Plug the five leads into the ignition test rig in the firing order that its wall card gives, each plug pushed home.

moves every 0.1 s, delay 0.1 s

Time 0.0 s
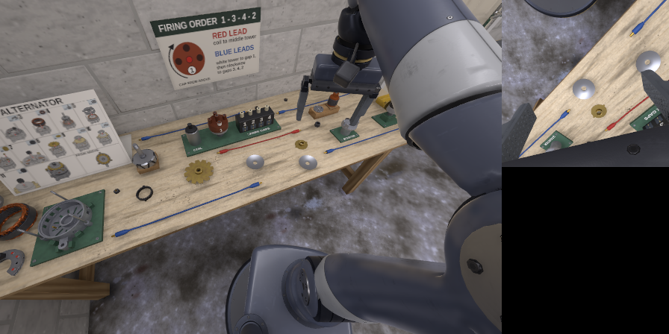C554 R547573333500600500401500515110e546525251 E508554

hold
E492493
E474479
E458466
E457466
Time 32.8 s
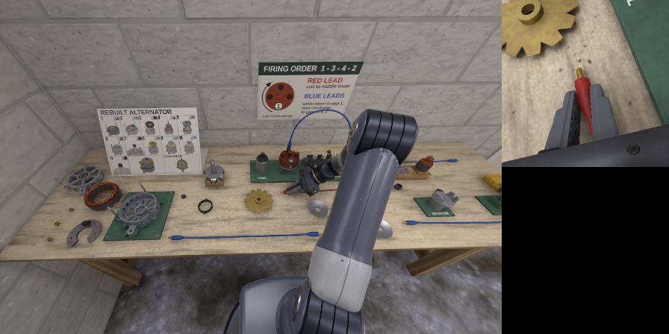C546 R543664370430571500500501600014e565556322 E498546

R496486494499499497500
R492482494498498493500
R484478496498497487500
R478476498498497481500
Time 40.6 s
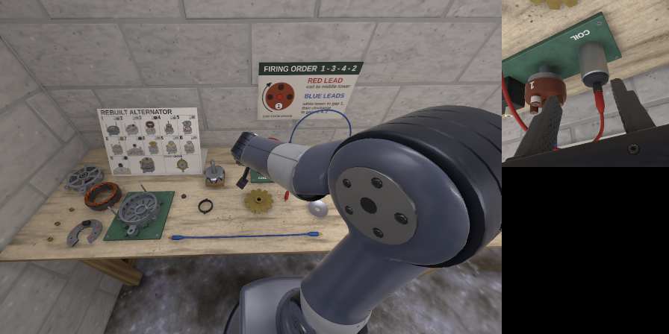C546 R515622364514582555401507514060e539528267 E498546

R541518467484495503500
R538526474483496505518
R532533481482496507500
R527537488483496509515
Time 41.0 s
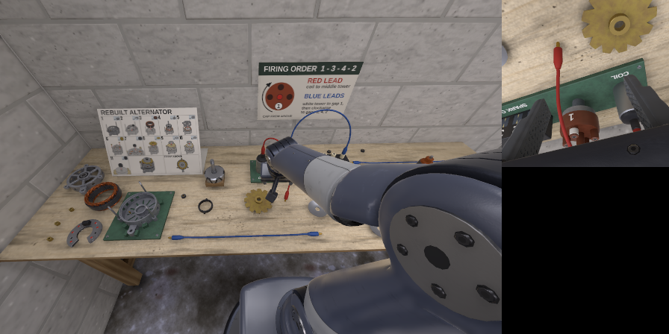C546 R531631351505594534400503506086e540528265 E498546

R521536493486496510500
R516531496489497510504
R510522498493498508500
R506514500496499505500
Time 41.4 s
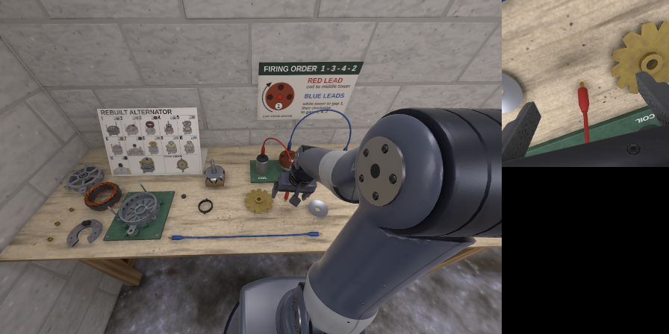C546 R539646347489598515401488502100e542529280 E498546

R504507500
hold
hold
hold
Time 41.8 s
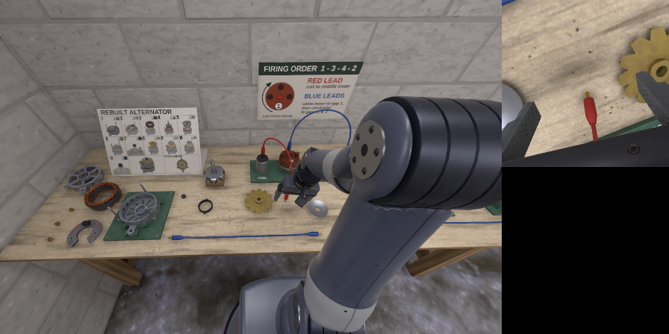C546 R540648348486598512401485501100e543530283 E498546

hold
hold
hold
R499500500
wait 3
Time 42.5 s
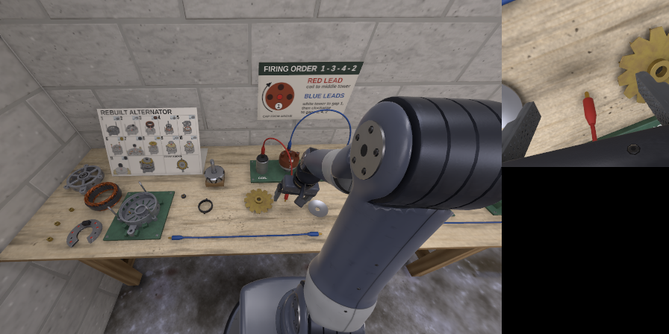C546 R540648348486598512401486501100e543530283 E498546

R501501501501500501495
R501503503503500501480
R500506506505501501500
R500507509507501502476
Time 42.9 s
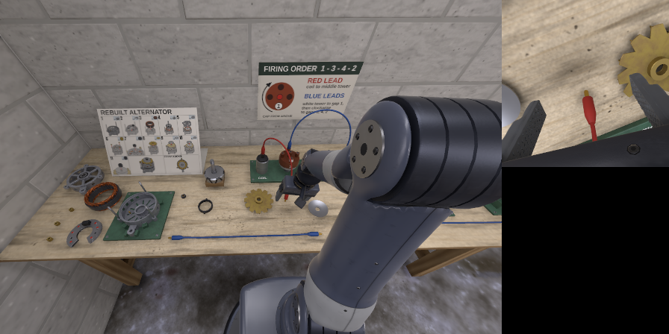C546 R540650349485597517401484501080e543530284 E498546

R501508510508501501500
R502509509508502500478
R501509510508502500500
R501509510508502499481
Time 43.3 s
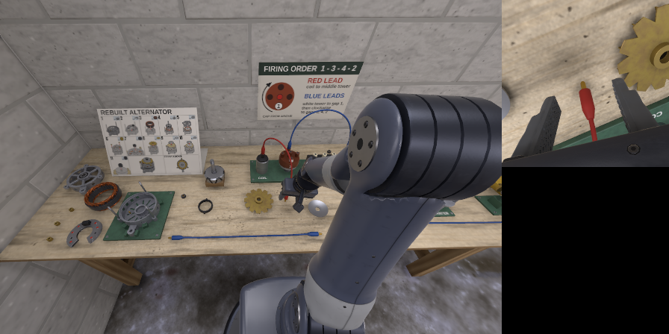C546 R540654354484595528401483502049e544531287 E498546

R501509510507501498500
R502509510506501498492
R502510510504501499500
R501509510503500499500
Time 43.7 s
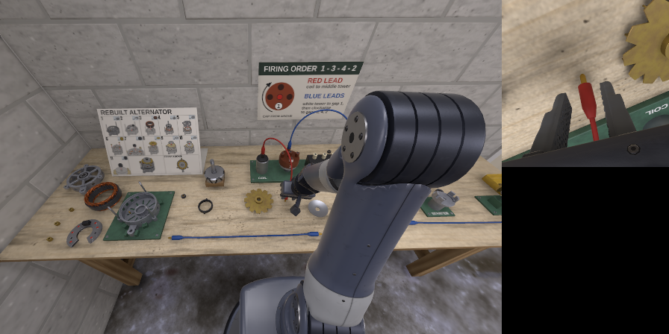C546 R541658358487592537401485502032e544533292 E498546

R500507508
R500505505
R500503502
R500500501
